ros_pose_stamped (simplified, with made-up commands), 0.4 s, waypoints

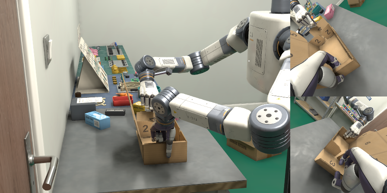R 486 -165 67, 4 15 -99, -9 98 15, 10, tips 17 29 106, 18 63 105, 6 44 64, -10 41 57, -21 41 52. L 472 149 38, 1 11 -99, 1 99 11, 5, tips 16 -34 124, 23 -54 123, 6 -53 123, -10 -43 53, -22 -42 50. Base. Camera 644 1303 582, -8 -95 -28, -100 9 -2
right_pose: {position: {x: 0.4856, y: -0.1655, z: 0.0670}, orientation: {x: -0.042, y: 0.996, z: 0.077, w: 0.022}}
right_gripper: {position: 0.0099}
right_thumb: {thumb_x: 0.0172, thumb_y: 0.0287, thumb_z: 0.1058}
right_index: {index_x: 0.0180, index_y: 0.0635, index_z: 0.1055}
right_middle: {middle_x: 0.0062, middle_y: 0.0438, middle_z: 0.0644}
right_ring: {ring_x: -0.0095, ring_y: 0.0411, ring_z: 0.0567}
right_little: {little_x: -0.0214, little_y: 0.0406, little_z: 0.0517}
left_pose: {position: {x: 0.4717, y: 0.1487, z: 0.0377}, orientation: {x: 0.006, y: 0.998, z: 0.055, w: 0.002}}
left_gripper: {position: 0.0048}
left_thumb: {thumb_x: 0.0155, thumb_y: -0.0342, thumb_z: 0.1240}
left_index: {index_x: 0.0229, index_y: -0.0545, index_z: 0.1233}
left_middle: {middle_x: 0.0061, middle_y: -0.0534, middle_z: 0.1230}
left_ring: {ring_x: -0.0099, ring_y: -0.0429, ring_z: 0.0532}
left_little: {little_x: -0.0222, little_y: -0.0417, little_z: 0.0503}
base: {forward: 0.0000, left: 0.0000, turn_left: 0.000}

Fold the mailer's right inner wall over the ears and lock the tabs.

right_pose: {position: {x: 0.4881, y: -0.1616, z: 0.0674}, orientation: {x: -0.042, y: 0.996, z: 0.071, w: 0.021}}
right_gripper: {position: 0.0021}
right_thumb: {thumb_x: 0.0173, thumb_y: 0.0339, thumb_z: 0.1052}
right_index: {index_x: 0.0182, index_y: 0.0593, index_z: 0.1057}
right_middle: {middle_x: 0.0062, middle_y: 0.0444, middle_z: 0.0665}
right_ring: {ring_x: -0.0099, ring_y: 0.0415, ring_z: 0.0597}
right_little: {little_x: -0.0215, little_y: 0.0403, little_z: 0.0542}
left_pose: {position: {x: 0.4703, y: 0.1488, z: 0.0257}, orientation: {x: 0.006, y: 0.998, z: 0.054, w: -0.010}}
left_gripper: {position: 0.0000}
left_thumb: {thumb_x: 0.0169, thumb_y: -0.0549, thumb_z: 0.1167}
left_index: {index_x: 0.0222, index_y: -0.0525, index_z: 0.1217}
left_middle: {middle_x: 0.0058, middle_y: -0.0497, middle_z: 0.1215}
left_ring: {ring_x: -0.0101, ring_y: -0.0427, ring_z: 0.0562}
left_little: {little_x: -0.0217, little_y: -0.0417, little_z: 0.0509}
base: {forward: 0.0000, left: -0.0001, turn_left: 0.000}
